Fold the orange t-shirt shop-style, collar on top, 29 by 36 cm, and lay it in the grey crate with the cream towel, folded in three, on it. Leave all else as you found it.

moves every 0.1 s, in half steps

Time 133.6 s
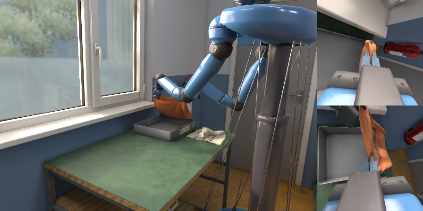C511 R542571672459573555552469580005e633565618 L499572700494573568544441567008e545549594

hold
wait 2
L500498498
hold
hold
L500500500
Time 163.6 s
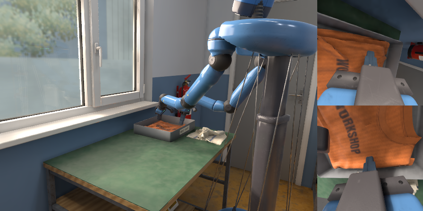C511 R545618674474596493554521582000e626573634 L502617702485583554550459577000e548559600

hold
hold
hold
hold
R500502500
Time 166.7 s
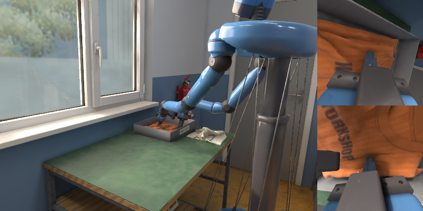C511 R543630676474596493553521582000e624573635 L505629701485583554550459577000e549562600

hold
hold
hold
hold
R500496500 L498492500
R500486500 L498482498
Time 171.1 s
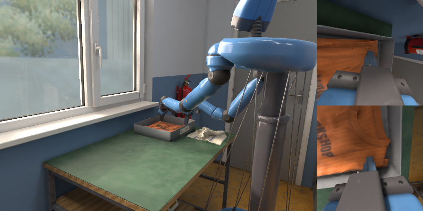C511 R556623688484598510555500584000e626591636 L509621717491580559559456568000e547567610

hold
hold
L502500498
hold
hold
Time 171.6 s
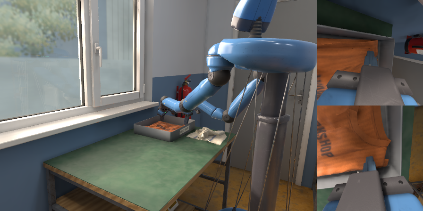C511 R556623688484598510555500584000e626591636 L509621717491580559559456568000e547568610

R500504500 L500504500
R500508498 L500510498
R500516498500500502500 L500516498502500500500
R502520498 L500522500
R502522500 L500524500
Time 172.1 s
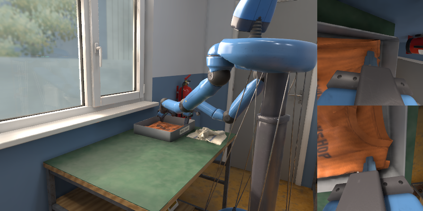C511 R556627688484598510555500584000e627592636 L508625717492580560559456568000e547568610

R500524500 L500524500
R500520498 L500520500
R500512498 L500512500
R500506500 L502506498
R500506500
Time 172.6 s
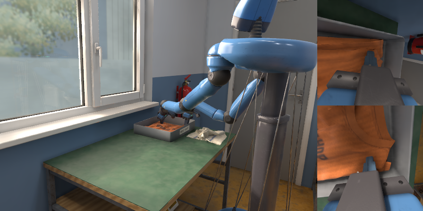C511 R556630688484598510555500584000e628592635 L509628717491580560559456567000e546566611

L500504500
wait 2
L502504500
R496506502500500502500 L506504497500502498500
R492506505502500504500 L510502495
R491504507 L513504491502502498500
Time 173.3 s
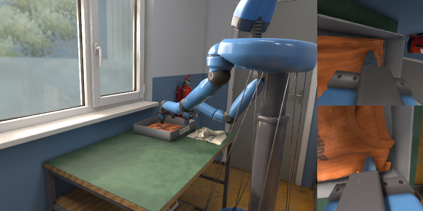C511 R556630688482598511555500584000e628593635 L510629717492580560559455567000e547568610

R489504507502500504500 L515504490502504496500
R487504507503500506500 L515504490502504496500
R489504507502500504500 L515502490502504496500
R491504507502500504500 L515502490502502496500
R493506507502500504500 L511502493
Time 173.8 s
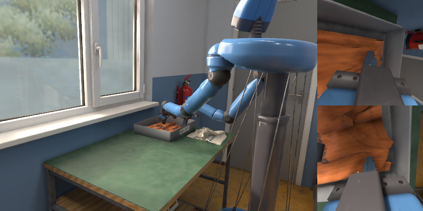C511 R553630690479597513554500584000e627592635 L514629714497578562560452564000e549574605

R494506505 L508502495500502498500
R496504502
hold
hold
L500502500
hold
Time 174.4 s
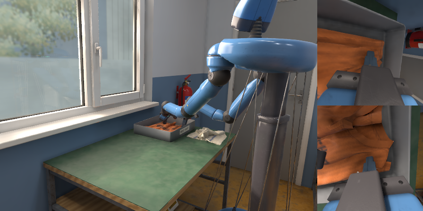C511 R552630691478597514554500584000e627592636 L515629713498578562560451564000e549575605

R500496500 L500494500
R500486500 L500484500
R498474498 L498474500
R497464494 L498466498
R495464488494500503500 L493466491498494500500
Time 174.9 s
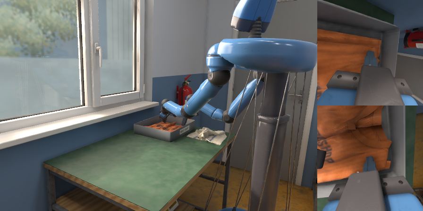C511 R552625690478597514554500584000e626591636 L514623713498578562560451564000e549576604

R490470479484500504500 L487470485496490502500
R483476468480498504500 L476476478494486505500
R476482460480498502500 L465482471492486505500
R472486457484500502500 L461488468492486503500
R474490456486500503500 L461492468494488503500
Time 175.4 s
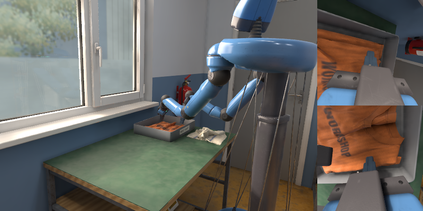C511 R547619681475597499554515583000e622589638 L507617707488582557553457573000e549578602

R478496464488500503500 L469496473496492502500
R486498475492500501500 L478496480498494502500
R493498487 L489498491
L498500498
hold
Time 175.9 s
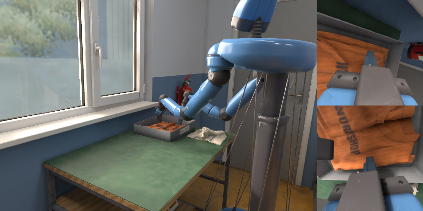C511 R543618675474596493554520582000e620588637 L502617702485582555550459576000e548579600

hold
R497500494 L497498494498500500500
R492498485498500502500 L490498485496500498500
R488498475 L484498477494502499500
R483498469498498500500 L479498470492502501500
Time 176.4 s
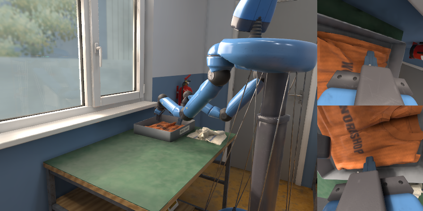C511 R541618672473596492553522582000e620588636 L499617699485584552550461577000e547579599

R478498464496498500500 L474498462492502501500
R476496458 L474500460490502499500
R476496456496500502500 L474502460490502499500
R476498458496500502500 L474500460490502501500
R478500462496500500500 L476500462488502501500
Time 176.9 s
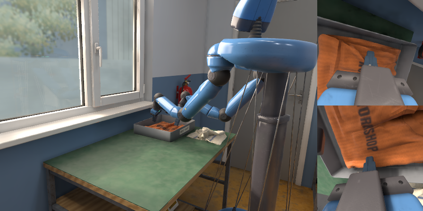C511 R534617660473595488553525581000e618588632 L492617688486589544552469579000e544580596

R478498462496500500500 L476500464488502499500
R480498464496500502500 L477500466488502499500
R480500464496500502500 L477504468490502499500
R482510464494498501500 L479512468490502501500
R480520464494498501500 L481520468488500501500
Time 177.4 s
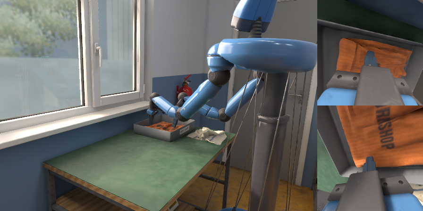C511 R529619650472595484552529581000e615587629 L486619679487593535554477581000e540579595

R485530471496500500500 L483530473488500501500
R490536479496500500500 L488538483490500501500
R495536488 L495538490
R498530496 L498532496
R500524498 L500524500
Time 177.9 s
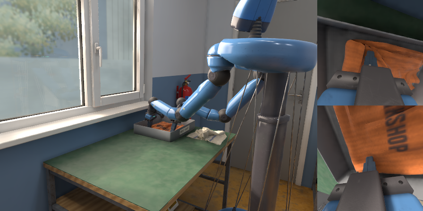C511 R526628646472594482552531580000e616588627 L483628675487595529553482583000e539579594

R500518498 L502516500
hold
R500502500
L500504500
hold
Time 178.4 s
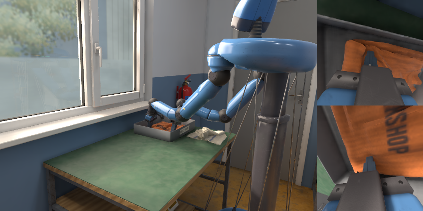C511 R526629646472594482552531580000e616589627 L484629675486595530554482583000e539579594

hold
R498502498 L500504498
R498502496 L500506496498502502500
R495502492 L497506492
R493502491 L495504490
R491502489 L493504487
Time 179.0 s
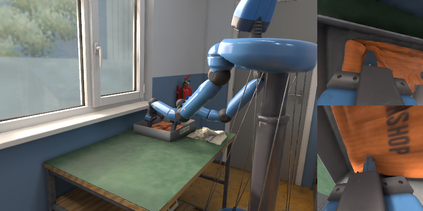C511 R526630645471594482552531580000e615588627 L483630674486595529555483582000e540580594

R490502485 L492506485
R489502485 L490506485
R489502487 L488504483
R491502487 L490504483
R491502489 L491506487
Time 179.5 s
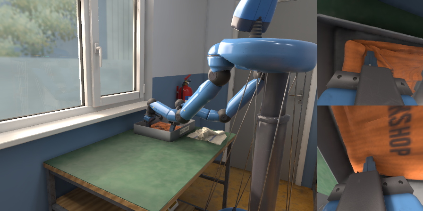C511 R523630641472594482552531580000e614588625 L481630670486595529555483582000e539581591

R491500493 L493506489
R493502495 L495504490
R498502496
hold
hold
hold
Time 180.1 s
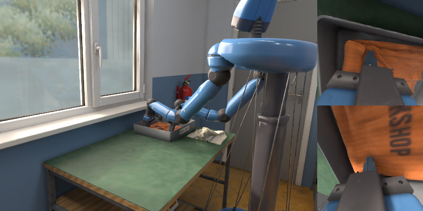C511 R522630640471594482552531580000e613587625 L480630669486595529554483582000e539582590

R498494500 L498498498
R500486500 L498490498
R500476500 L498480498
R500468502 L500470500
R502464504 L502464502502498500500
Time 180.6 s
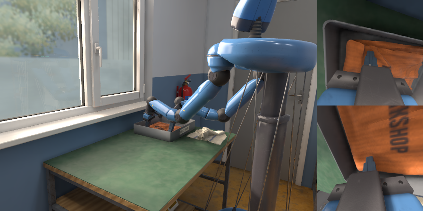C511 R522624640471594482552531580000e613587625 L480625669486595529554483582000e539581591

R502468504502500502500 L502466504
R502480504 L502480502
L500492502
hold
L500500500
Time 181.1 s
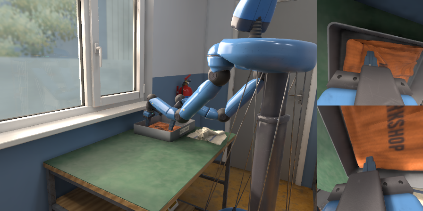C511 R523620641471594483551530580000e613587625 L480621669486594530554482582000e538581591

hold
hold
R507488509504500500540 L507488509504500500540
R514478521506502501500 L514476519508500499500
R521476530506502501500 L521474526508500499500
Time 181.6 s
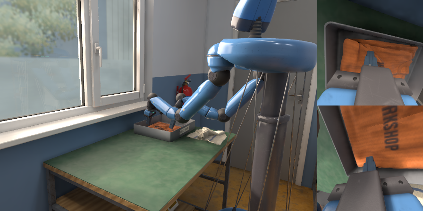C511 R525617644470594486552528581000e613587626 L482618672486593533554479582000e539581592

R528478536508502501500 L527476532508500499500
R530480541508502501500 L532478537510498499500
R532484543508502501500 L532482539510498497500
R530488543508500501500 L532486541508500497500
R530492543508500501500 L530488539508500499500
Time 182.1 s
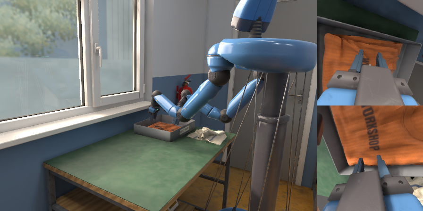C511 R533613656469595494552523582040e617589628 L491613683487591540553472580040e542580595

R528496541508502499500 L530494537508500499500
R524500538508502499500 L528498536506500499500
R524500538506500497500 L525500534506500499500
R524500540506500497500 L525498534
R522500540506500497500 L525498534504498500500
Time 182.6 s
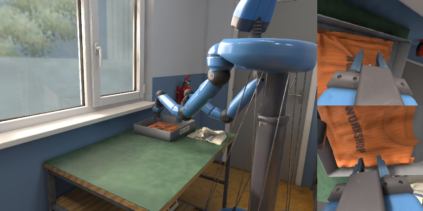C511 R540613667470595500553517583040e621590631 L498612693488589545552467579040e545579598

R522502540506500497500 L526498536504498500500
R522502540506500497500 L525500534504500500500
R522502540506500497500 L525498534504500500500
R522502542506500497500 L525498534504500500500
R520502542506500497500 L526498536504500500500
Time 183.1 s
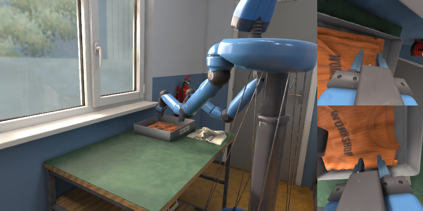C511 R546614678472596505553511584040e623590635 L505612702488587548551464578040e547576603

R518502538506502497500 L521500532
R515502531506500497500 L519498528502500500500
R510502523504500498500 L514498521504500500500
R508500515 L509500511
L505500506
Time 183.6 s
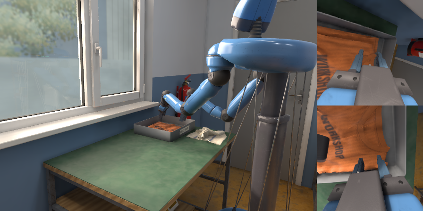C511 R549614685474596508554508584040e624590637 L509613708488586549551463577040e549573607

R500498502 L502498502
hold
R500500500
R502500500
R504502502502502500500 L500500502500504502500
R507502505502502498500 L498500502501508506500
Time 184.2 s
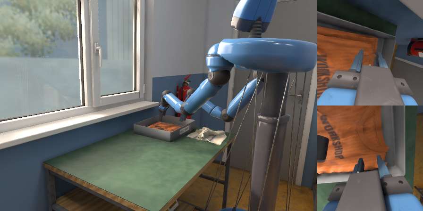C511 R550614686474596509555507584040e624590637 L509612708488586550552463577040e549573607

R511504509502502498500 L498500504499512508500
R515506513502504498500 L497502508499516512500
R519510514502506498500 L497504510499520514500
R519512514502508498500 L497506510498524516500
R517514512502508496500 L497508510500526518500
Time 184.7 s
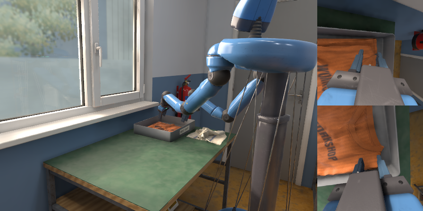C511 R554617689477597511558505581040e626591637 L508613711486585551568471567040e549571608

R515514513504506496500 L497510508500526518500
R513514511504506498500 L495512509500524516500
R511514509502508498500 L495512511500524516500
R509514507502508496500 L495514509498524518500
R507516505502508496500 L497514508498526518500
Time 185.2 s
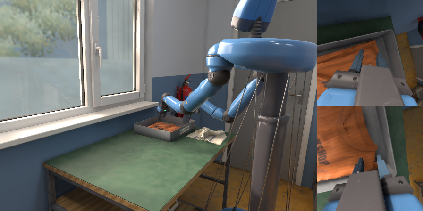C511 R557621692481597515564501577040e627592637 L507617713485583554586485548040e548570609

R506518503500508498500 L497514508500526516500
R504518502500506498500 L495514509502524516500
R502520502500506498500 L495516509502524516500
R502520500 L495518509502524516500
R502520500 L497522506503520514500
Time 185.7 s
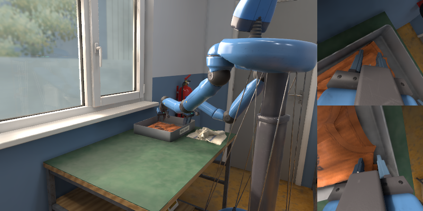C511 R558626692484597515568500573040e628592636 L505622716485580558597499526040e547569610

R500518500 L498526504503516512500
R500512500 L500530500
R500508500 L500528500
L500516500500500500500
L500504500
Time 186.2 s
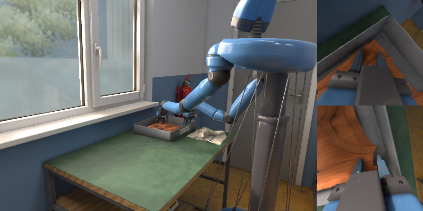C511 R558629693483597515568500573040e628593636 L505629717485579560598504519040e547568610

hold
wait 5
R500500498502500500460 L500502500500500500490
R498502496 L502500500500500500490
R495502494 L502498500500500500490
R495502492 L502500500
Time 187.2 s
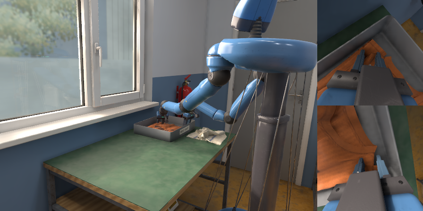C511 R558630692483597516568499573030e628593635 L505629717486579560598504519030e547568610

R495500494 L502500500500500500490
R498500496 L502500500500500500490
R500502498 L502500500500500500490
L500500500500500500490
L500500500500500500490
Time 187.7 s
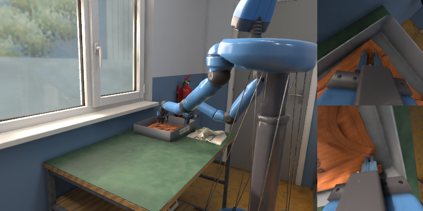C511 R557630691483597516568499573003e628593635 L506629717486579560598503519013e547568610

L500500500500500500493
L500500500500500500495
L500500500500500500495
hold
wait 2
R500496498 L500494500
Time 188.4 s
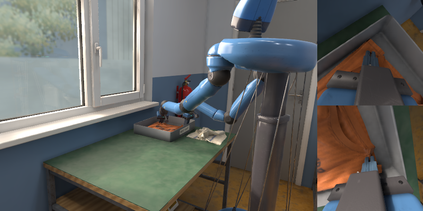C511 R557630691483597516568499573003e628593635 L506629717486579560598503519004e547568610

R500488498500500502500 L500488498
R498480498502498504500 L498482498
R498474498505498506500 L498476496
R498472496507498507500 L498474496
R500472496505496508500 L498474496
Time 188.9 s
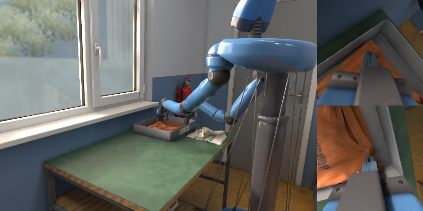C511 R556624690479596519567500574003e629594633 L505624716486579560598503519004e547570608

R500478496505496506500 L498478498
R498486498 L498486498
R498494500
hold
R500498500
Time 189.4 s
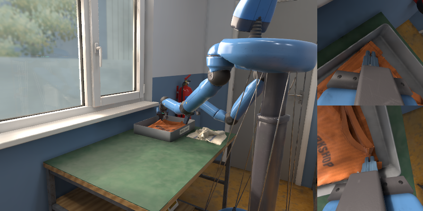C511 R556621690477595521566500575003e630594633 L505621716486579560598503519004e547571608

hold
R500498500500500502500
R500496496 L500494496
R497492494502500502500 L497490494
R493486491502500504500 L493486491
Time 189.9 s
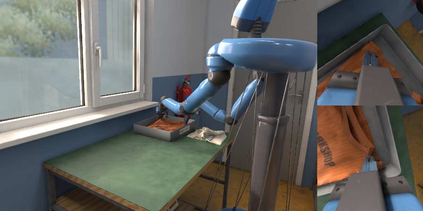C511 R555620689475594522566500575003e630594633 L505619715486579560598503519004e547571607

R493480487502500504500 L493480487
R493472487504500504500 L493472487
R493468489505500506500 L493466491
R495466492505500506500 L495464494
R498466496505500506500 L498464498
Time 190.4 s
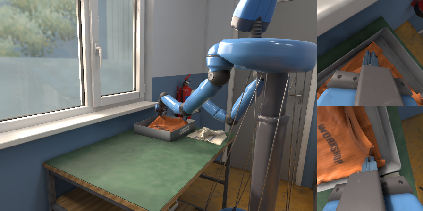C511 R554612686471592526566500575003e629595631 L503611712486579560598503519004e547573606

R502466502 L502466504
R509472509502500504500 L505472512
R516490519500500502500 L510490519
R518510522498500498500 L514510525
R516524521498500496500 L514524523
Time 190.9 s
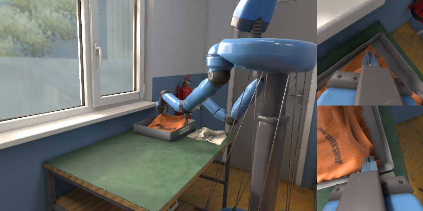C511 R557609690470592526566500575003e630594633 L505608717486579560598503519004e547570609

R514530519495500494500 L510526519
R511532513495500494500 L509530513
R509532509495500494500 L507530511502500502500
R507534507495500492500 L507532509
R507536507493500493500 L507534507502500500500
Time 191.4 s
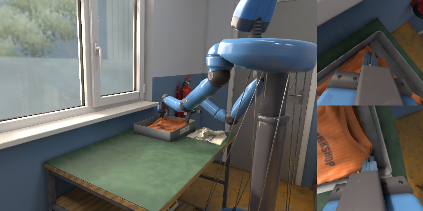C511 R559619694475595521566500575003e631594634 L507617720485578561598504519004e548567611

R507536507493500493500 L505534508504500500500
R505534506493500493500 L503534506
R504530504493500493500 L502530504
R504526502495500494500 L502524504502500502500
R502520502498500496500 L502516502
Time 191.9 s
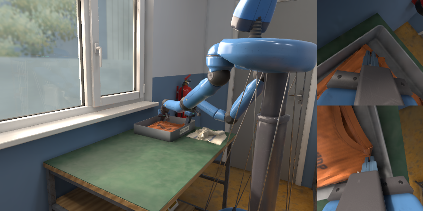C511 R560627695481597516566500575003e630593636 L508626722485577562598504519004e548565613

R502512500498500498500 L500512500
R502506500498502498500 L500506500
hold
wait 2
R500498500500500500516 L500500500500500500518
hold
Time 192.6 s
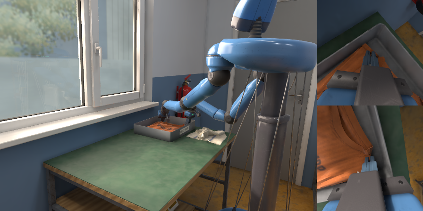C511 R560629695482597515566500575003e630593636 L508627722485577562598504519004e548564613

hold
hold
hold
hold
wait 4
R500498500 L500494500
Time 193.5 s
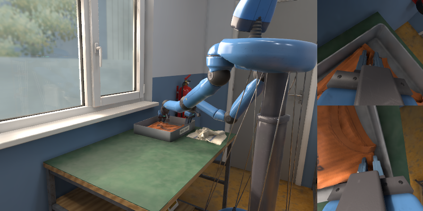C511 R560629695482597515566500575019e630593636 L508627722485577562598504519022e548564613

R502492502500498500500 L502484500
R502484504502498502500 L502476500498498498500
R502476504 L502470496495492494500
R502470502 L499462494493488493500
R498462500502500502500 L501462488491484491500
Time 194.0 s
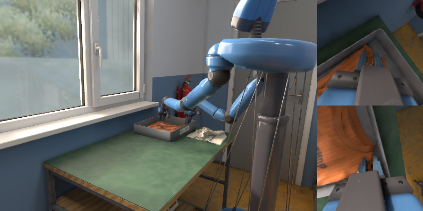C511 R561624696481597516566500576019e629593637 L508620721485579559597501524022e548565613

R496458498502500504500 L499462486491482491500
R494460497502500502500 L498472482491482489500
R492468497502500502500 L498478482493484489500
R489476495498498504500 L498482482495484486500
R487480491496498504500 L498486480496484484500
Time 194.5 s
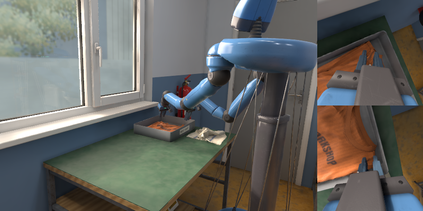C511 R559614695478596517565501576019e627591638 L508613716484585551591493540022e548565613

R483482488496498502500 L496486478498484484500
R478486482496498502500 L496488474498482484500
R474486476496498504500 L493490473498482484500
R469486473496498504500 L491492473498484484500
R465488471494498505500 L491492471498484484500
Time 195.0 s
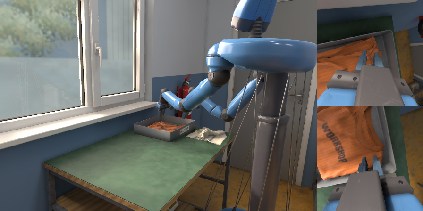C511 R552610690475596513564506577019e624589638 L506610710490587547582480554022e546568610

R465492469 L491494471497484486500
R467496473496498502500 L493498473497488488500
R472496477 L494498478499490490500
R480498484498500502500 L494498484499492492500
R489500489498500502500 L497498490500496496500
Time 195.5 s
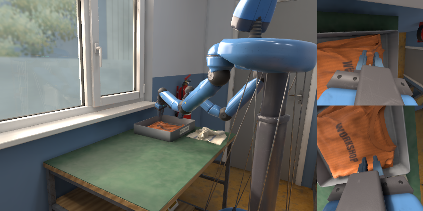C511 R544609683473596510563510577019e620588637 L504609703494589545572473563022e544570607

hold
hold
hold
hold
R502504498500500498480 L500504500500502500478
R506510497 L502510498502504502500
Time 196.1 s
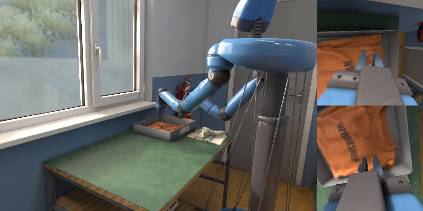C511 R544609683473596509562510577019e620588637 L504609703494589545572473563022e544571607

R510518495502498496500 L502518498504506504500
R514526495503496494500 L504526498504510504500
R518532494503496492500 L504532498504512504500
R520538496505498489500 L504538498506514503500
R518540500507498489500 L504540498506514503500
